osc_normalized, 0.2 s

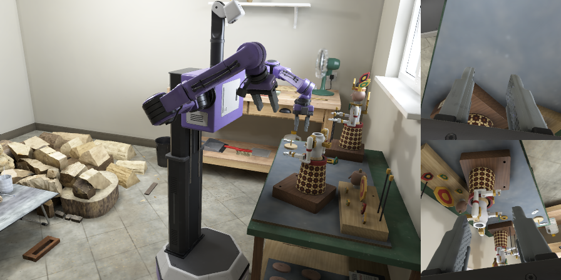R 403 -308 468, 17 49 -85, -98 17 -9, 50. L 410 273 229, 4 -16 -99, 92 40 -2, 39. Base. Camera 740 -1403 750, -42 84 -34, 89 46 3

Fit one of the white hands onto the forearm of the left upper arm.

[0.000, 0.000, 0.000, 0.000, 0.000, 0.000, -0.06, -0.046, 0.133, -0.057, -0.016, 0.124, 0.454, 0.17, 0.000, 0.000, 0.000]
